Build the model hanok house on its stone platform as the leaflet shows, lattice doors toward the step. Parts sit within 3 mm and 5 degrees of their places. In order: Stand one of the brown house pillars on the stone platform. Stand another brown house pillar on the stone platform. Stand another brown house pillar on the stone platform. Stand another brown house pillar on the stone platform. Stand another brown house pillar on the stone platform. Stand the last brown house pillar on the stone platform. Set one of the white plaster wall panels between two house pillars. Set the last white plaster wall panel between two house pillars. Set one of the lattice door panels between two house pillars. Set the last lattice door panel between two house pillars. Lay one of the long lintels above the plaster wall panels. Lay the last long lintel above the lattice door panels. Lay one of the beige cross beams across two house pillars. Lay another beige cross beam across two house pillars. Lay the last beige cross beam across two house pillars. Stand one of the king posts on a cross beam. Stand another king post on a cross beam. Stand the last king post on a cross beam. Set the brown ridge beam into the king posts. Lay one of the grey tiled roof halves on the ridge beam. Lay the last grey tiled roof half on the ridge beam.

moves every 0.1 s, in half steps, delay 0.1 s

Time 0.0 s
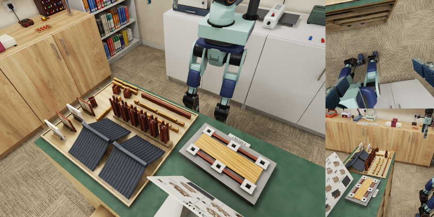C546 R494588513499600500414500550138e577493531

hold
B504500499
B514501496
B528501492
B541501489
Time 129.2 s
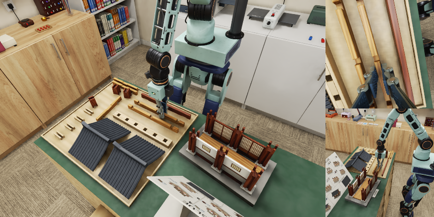C546 R489664400499600500558501581012e516514428

hold
hold
hold
R500472497
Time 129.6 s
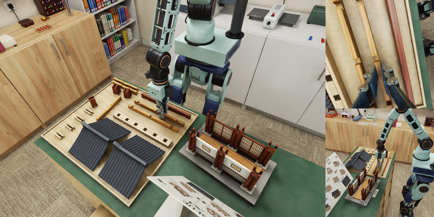C546 R489664400499600500558501581011e516514428

R504440492
R518420477500502500500
R531416457
R543424441500502500500
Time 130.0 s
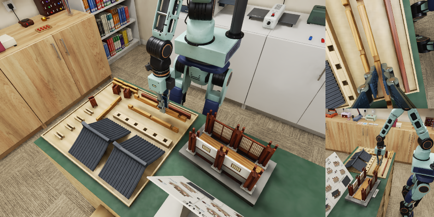C546 R492650397499600499559502581011e522508434

R550434430500504500500
R556442424
R559448419502504499500
R560456416
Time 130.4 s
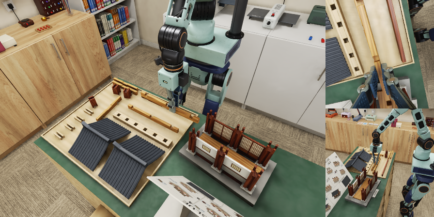C546 R503636382499600499561501579011e532504438

R561462415500502500500
R563466414497504500500
R564470415
R563474414499502498500
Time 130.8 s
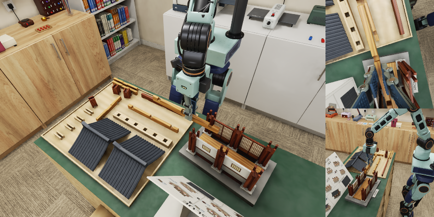C546 R517628363499600499563501577011e539507433

R565478412500504500500
R566484411500504500500
R566488411497504500500
R563496414497504500500
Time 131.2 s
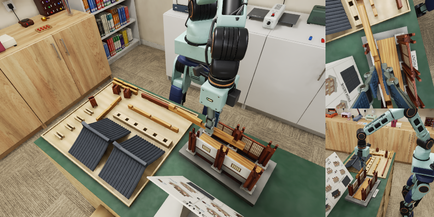C546 R531623344499600500565501576011e545514424

R558504420499504498500
R544520438
R527528460497502500500
R514518482
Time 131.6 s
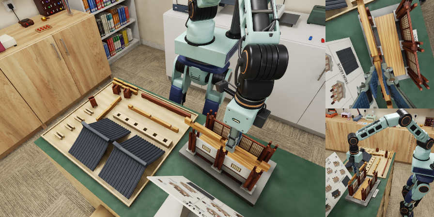C546 R543625329499600500567501574011e550526413

R504506495
hold
hold
hold
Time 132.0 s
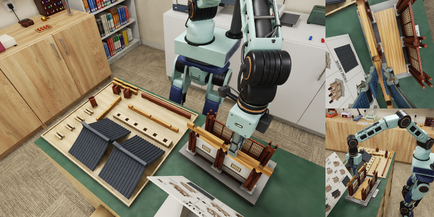C546 R544627328499600499567502574011e551528411

hold
R501502502
R500506503
R498508501
R498508501
R500510500
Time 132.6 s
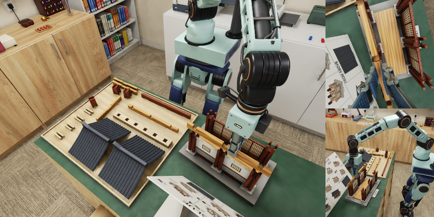C546 R543628328499600499567502574011e551528411

R500510500
R500510500
R500510500
R500510500
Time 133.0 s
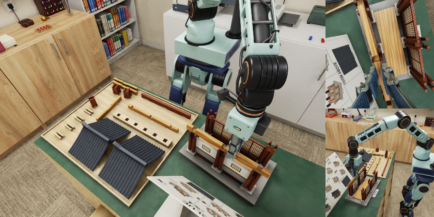C546 R543630328499600499567502574011e551529410

R500510500
R500510500
R500508500
R500508500
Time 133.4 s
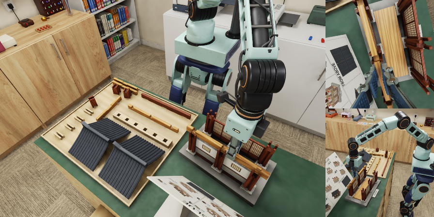C546 R543632328499600499567502574011e551529410

R500510500
R500510500
R500510500
hold
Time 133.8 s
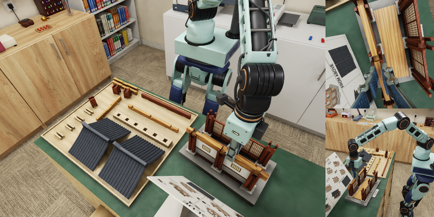C546 R543634328499600499567502574011e551530409

R500504500
hold
hold
R501502502500500500515
hold
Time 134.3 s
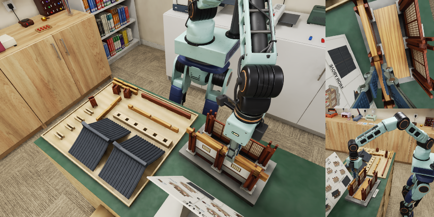C546 R543635328499600499567502574011e551531409

hold
hold
hold
hold
R500478500
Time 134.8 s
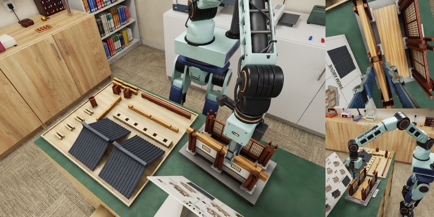C546 R543635328499600499567502574026e551530409

R498456504
R493454520500500500503
R485470541500498500503
R475482563
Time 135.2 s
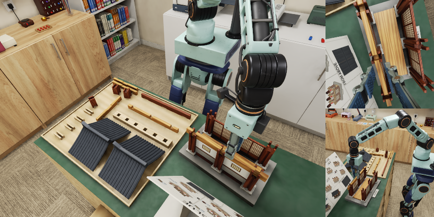C546 R543628330499600499567502574027e551526412

R463490582502498499500
R455498591503496500500
R449506590501496502500
R445512588501496502500
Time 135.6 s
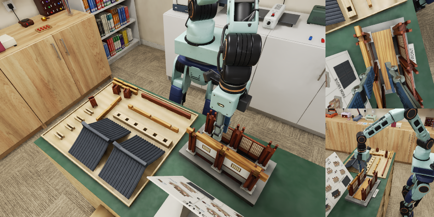C546 R535626346499600498566502575029e548515423

R440514587
R438518581502498499500
R435522578502496499500
R430526574503496500500
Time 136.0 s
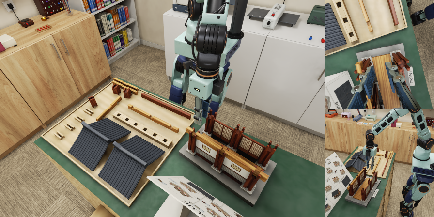C546 R522630365499600498564502577029e542507433

R428528571503496500500
R426532565
R422534560501498502500
R422540553501496502500
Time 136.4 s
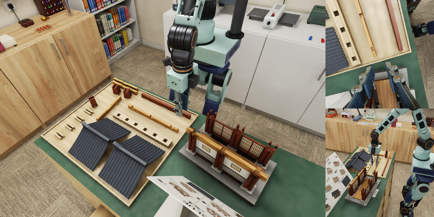C546 R507636380499600499562501579029e535505437

R421546548500496500500
R425552540
R434554532500498500500
R454552519501498502500
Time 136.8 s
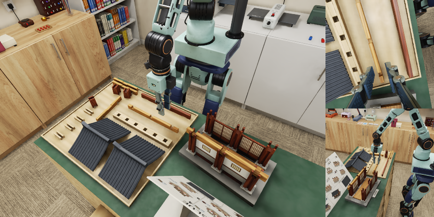C546 R489646390500600499560501580029e525508434

R474544509501498502500
R490526503
hold
hold
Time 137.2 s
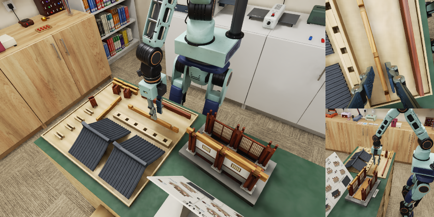C546 R482655393499600500559500581029e518513429

hold
R499510498
R497522500
R497530500
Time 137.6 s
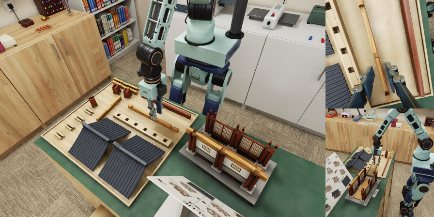C546 R482656393499600500559501581029e518513428

R499532498
R500526500
R500520500
hold
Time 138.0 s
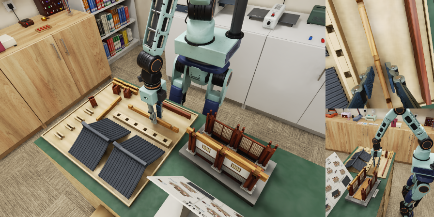C546 R482662393499600500559500581029e515517425

hold
R500500500500500500471
hold
hold
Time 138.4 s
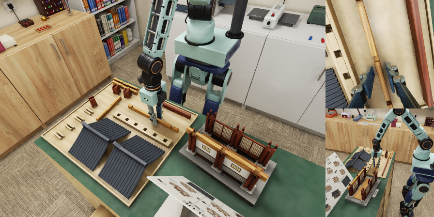C546 R482663393499600500559501581029e514518424

hold
hold
hold
hold
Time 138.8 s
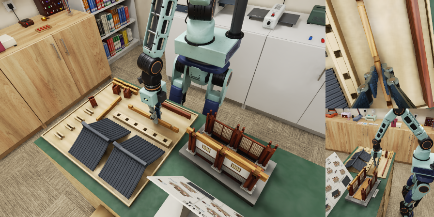C546 R482663393499600500559501581011e514518424

hold
R503470498
R509440496
R525420487
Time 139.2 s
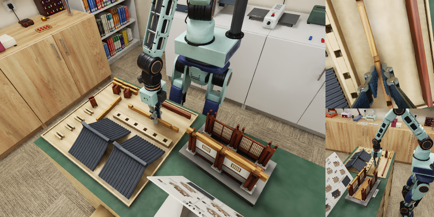C546 R482661393499600500559501581011e515517425

R545418474500502500500
R563422464
R575432457500504500500
R582442452
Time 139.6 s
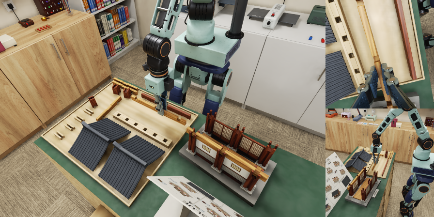C546 R491644388499600499560502580011e527507434

R585450450502504499500
R589456449
R589462449500502500500
R591464448500504500500
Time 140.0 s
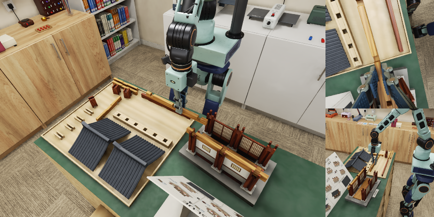C546 R510632377499600500562501578011e538504437

R592468447
R594474445499502498500
R594480445499504498500
R597482446
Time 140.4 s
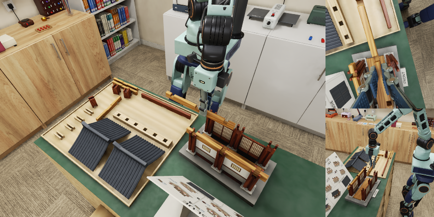C546 R530625366499600499564501577011e546505437

R597488446500504500500
R592496447500504500500
R585506450499504498500
R567518460
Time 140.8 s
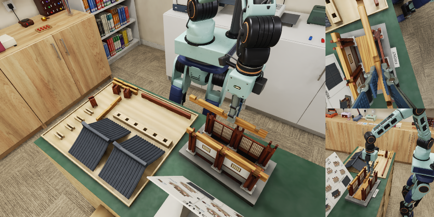C546 R551622354498600500566501575011e554510431

R544526475499502498500
R519520489
hold
hold
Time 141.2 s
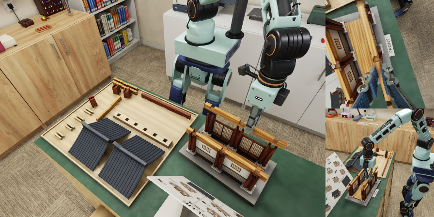C546 R562627348499600500568501574011e559515425

hold
hold
hold
R500502500
R500506500
